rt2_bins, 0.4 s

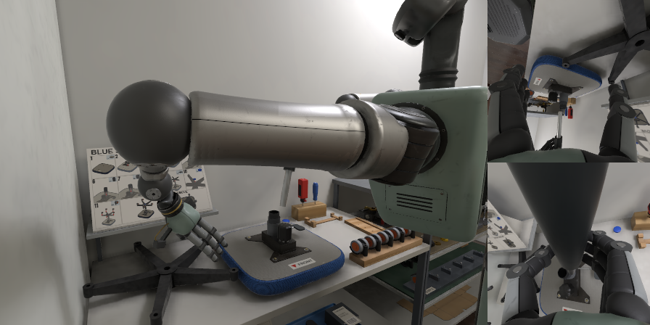R 562 -217 394, 81 3 -58, -20 -93 -32, 41, tips 0 -29 144, 23 26 147, 0 30 147, -23 28 147. L 523 290 222, 7 -54 -84, 99 13 0, 126, tips 0 76 145, 23 -74 147, 0 -74 147, -23 -74 147. Base. Camera -57 690 568, 69 -70 -17, -71 -70 -2

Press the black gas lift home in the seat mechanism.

0 125 196 143 75 116 152 203 128 128 128 128 128 128 128 128 128 128 128 128 128 129 128 128 128 128 0 128 128 128 128 128 128 128 128 128 128 128 128 128 128 128
